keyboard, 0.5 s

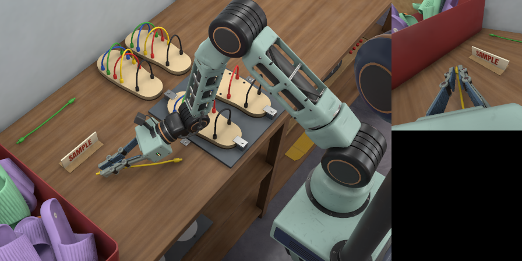R -234 1133 715, -83 48 -27, -31 -1 95, 10. Base. Camera 1191, 0 80 60, 100 0 0

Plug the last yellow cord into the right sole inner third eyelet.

> d46 r61 w14 i9 l20 x10
